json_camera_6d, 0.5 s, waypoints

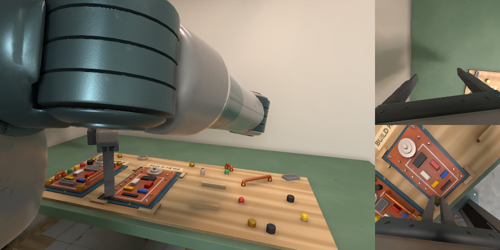R -200 163 631, -3 98 20, 31 20 -93, 16. L -480 -5 1033, -3 98 20, 100 4 -5, 128. Base. Camera 328, 3 -98 -20
{"right": {"position": [-0.200, 0.163, 0.631], "rotation": [0.949, -0.039, 0.311, 0.313, 0.201, -0.928], "gripper": 0.016}, "left": {"position": [-0.480, -0.005, 1.033], "rotation": [0.052, -0.203, 0.978, 0.998, 0.035, -0.046], "gripper": 0.128}, "base": [0.000, 0.000, 0.000]}

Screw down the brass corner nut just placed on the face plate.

{"right": {"position": [-0.200, 0.162, 0.631], "rotation": [0.951, -0.038, 0.308, 0.309, 0.200, -0.930], "gripper": 0.031}, "left": {"position": [-0.480, -0.005, 1.033], "rotation": [0.052, -0.203, 0.978, 0.998, 0.035, -0.046], "gripper": 0.128}, "base": [0.000, 0.000, 0.000]}
